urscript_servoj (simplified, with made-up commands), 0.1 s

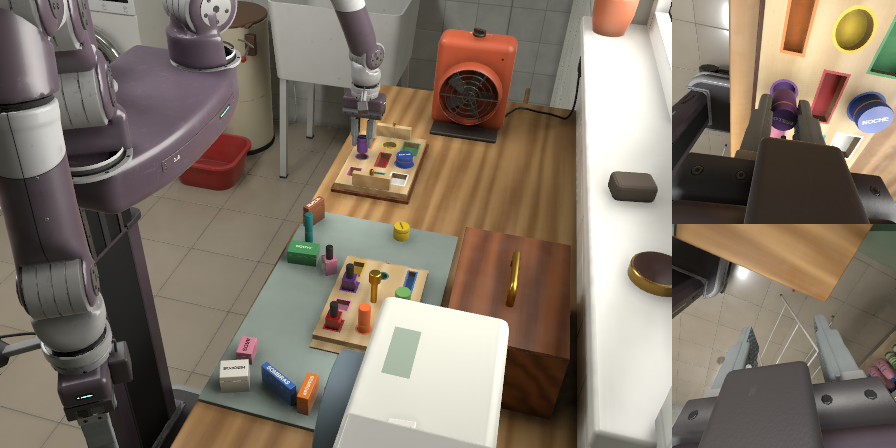R joints 58 33 22 112 0 13 -94, 234 -469 1062, 0 0 -100, 57 -82 0, 60. L joints 57 48 57 50 0 25 34, 280 531 923, 0 -1 -100, 100 2 0, 26. Torso joints 922. Base. Camera 635 -853 1722, -23 77 -60, 95 30 1
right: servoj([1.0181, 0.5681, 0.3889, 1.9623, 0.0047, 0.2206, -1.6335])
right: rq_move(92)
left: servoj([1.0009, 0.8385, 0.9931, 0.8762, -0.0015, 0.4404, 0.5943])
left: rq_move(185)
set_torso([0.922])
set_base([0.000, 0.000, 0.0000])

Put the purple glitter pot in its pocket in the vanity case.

left: servoj([1.0010, 0.8992, 0.9808, 0.8425, -0.0015, 0.4245, 0.5942])
left: rq_move(255)
set_base([0.000, 0.000, -0.0002])
